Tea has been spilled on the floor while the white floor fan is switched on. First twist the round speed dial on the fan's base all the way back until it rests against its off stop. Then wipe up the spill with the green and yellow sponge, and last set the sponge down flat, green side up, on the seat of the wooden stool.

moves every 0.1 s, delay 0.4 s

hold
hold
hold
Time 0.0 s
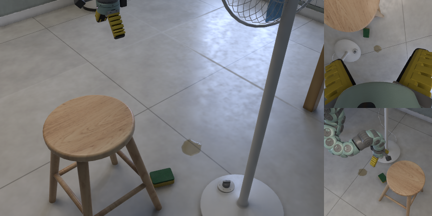C540 R458628498497600500448498585087e451574538

hold
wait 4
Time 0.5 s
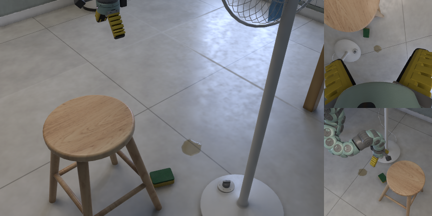C540 R458628498497600500448498585087e451574538

hold
hold
hold
hold
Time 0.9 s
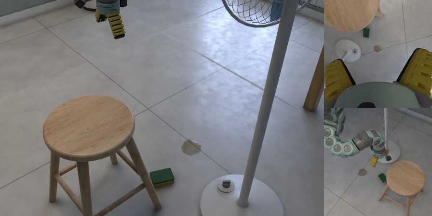C540 R458628498497600500448498585087e451574538

hold
hold
hold
hold
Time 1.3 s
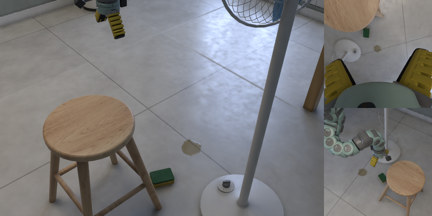C540 R458628498497600500448498585087e451574538

hold
hold
hold
hold
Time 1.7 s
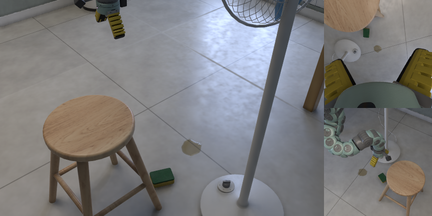C540 R458628498497600500448498585087e451574538

hold
hold
hold
hold
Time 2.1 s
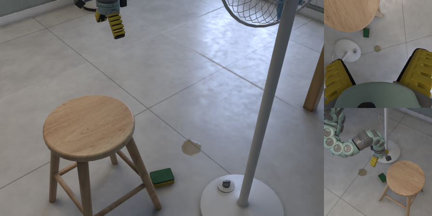C540 R458628498497600500448498585087e451574538

hold
hold
hold
hold
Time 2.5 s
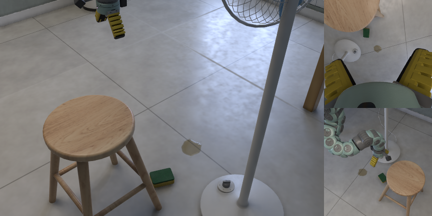C540 R458628498497600500448498585087e451574538

hold
hold
hold
hold
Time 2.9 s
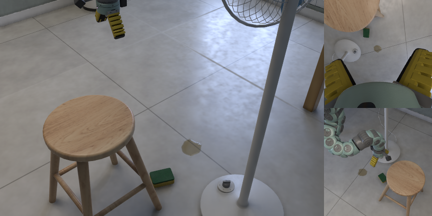C540 R458628498497600500448498585087e451574538

hold
hold
hold
hold
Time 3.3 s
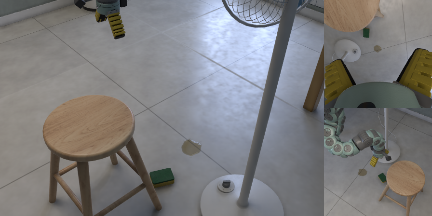C540 R458628498497600500448498585087e451574538

hold
hold
hold
hold
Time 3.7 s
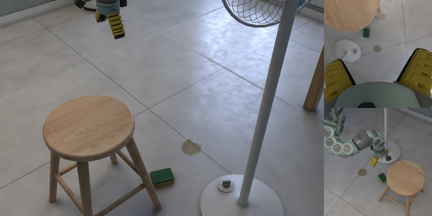C540 R458628498497600500448498585087e451574538

hold
hold
hold
hold
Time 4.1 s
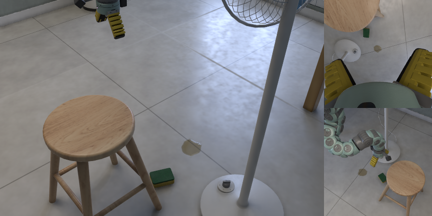C540 R458628498497600500448498585087e451574538

hold
hold
hold
hold
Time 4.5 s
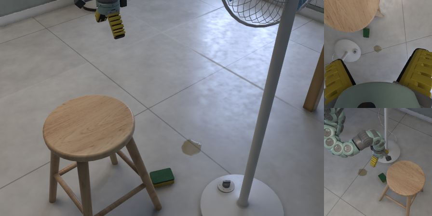C540 R458628498497600500448498585087e451574538

hold
hold
hold
hold
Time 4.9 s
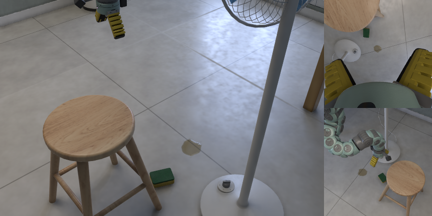C540 R458628498497600500448498585087e451574538

hold
hold
hold
hold
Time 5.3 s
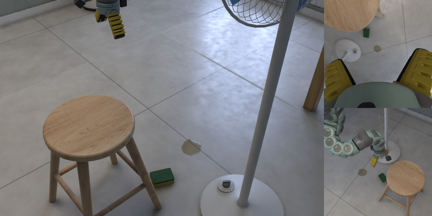C540 R458628498497600500448498585087e451574538

hold
hold
hold
hold
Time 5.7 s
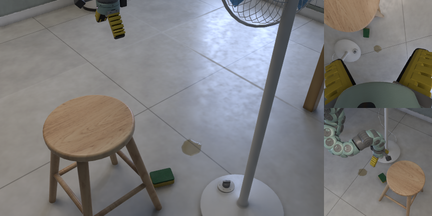C540 R458628498497600500448498585087e451574538

hold
hold
hold
hold
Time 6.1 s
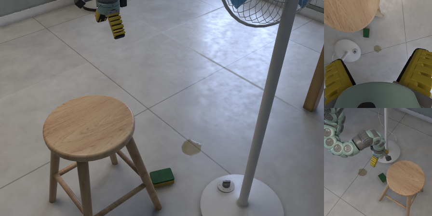C540 R458628498497600500448498585087e451574538

hold
hold
hold
hold
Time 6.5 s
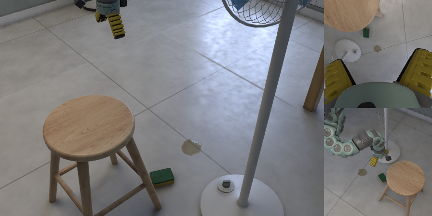C540 R458628498497600500448498585087e451574538

hold
hold
hold
hold
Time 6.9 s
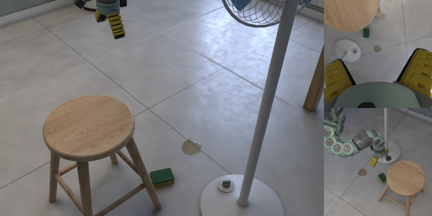C540 R458628498497600500448498585087e451574538

hold
hold
hold
hold
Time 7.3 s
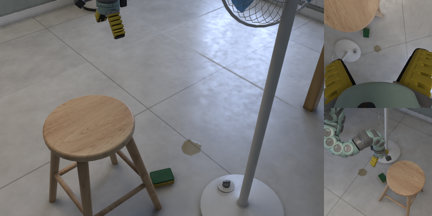C540 R458628498497600500448498585087e451574538

hold
hold
hold
hold
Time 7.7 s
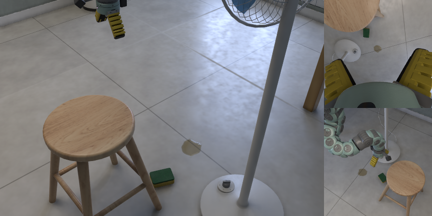C540 R458628498497600500448498585087e451574538

hold
hold
hold
hold
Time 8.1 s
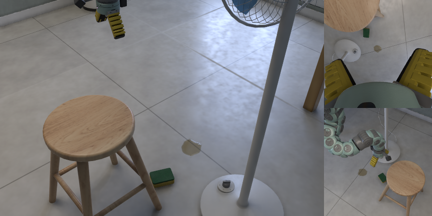C540 R458628498497600500448498585087e451574538

hold
hold
hold
hold
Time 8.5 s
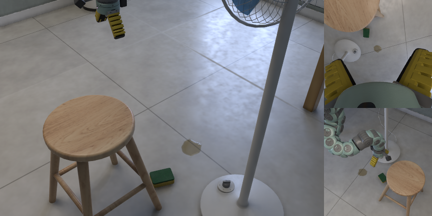C540 R458628498497600500448498585087e451574538

hold
hold
hold
hold
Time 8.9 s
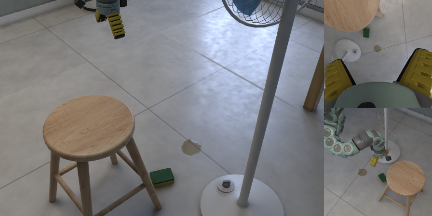C540 R458628498497600500448498585087e451574538

hold
hold
hold
hold
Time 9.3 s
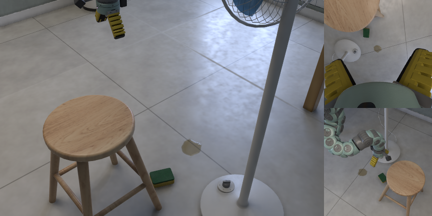C540 R458628498497600500448498585087e451574538

hold
hold
hold
hold
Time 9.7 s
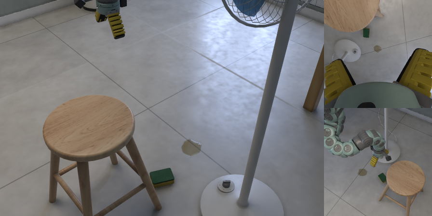C540 R458628498497600500448498585087e451574538

hold
hold
hold
R500504500e500504500
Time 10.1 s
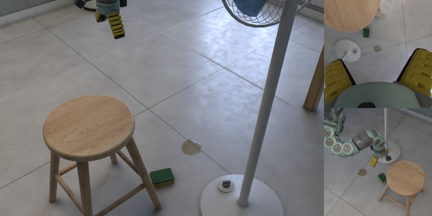C540 R458628498497600500448498585087e451574538

R500511500e500511500
R500519500e500519500
R500525500e500523500
R500529500e500525500
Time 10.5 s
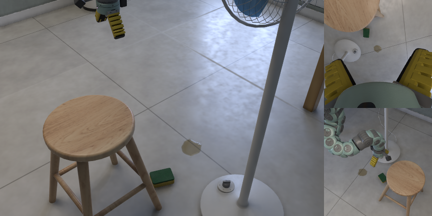C540 R458628498497600500448498585087e451574538

R500528500e500524500
R500524501e500523500
R500520500e500522500
R500522500e500523500
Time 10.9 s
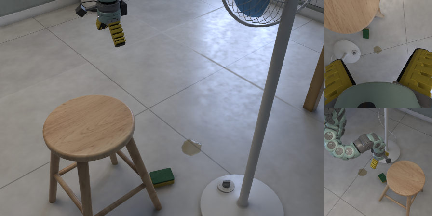C540 R458636498497600500448499585087e451580538

R500523500e500524500
R500524501e500524500
R500520500e500522500
R500513500e500518500
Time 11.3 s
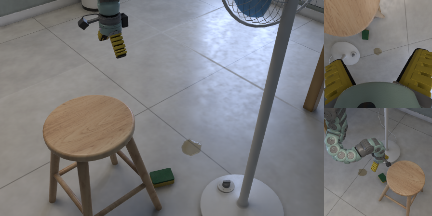C540 R458646498497600500448499585087e451589538

hold
hold
hold
R500501500
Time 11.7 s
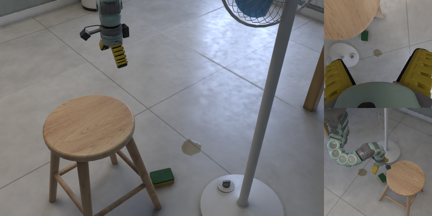C540 R458655498497600500448498585087e451599538

hold
hold
hold
hold
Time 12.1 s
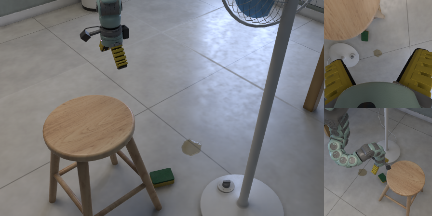C540 R458655498497600500448498585087e451601538

hold
hold
hold
hold
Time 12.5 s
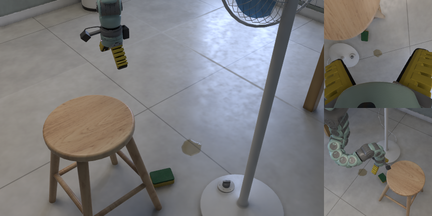C540 R458655498497600500448498585087e451601538

hold
hold
hold
hold
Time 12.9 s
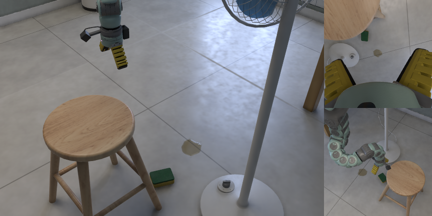C540 R458655498497600500448498585087e451601538

R508502498500505499500
R517503496500511498500
R525504494499516497500e509509493
R528504494499518497500e508506492
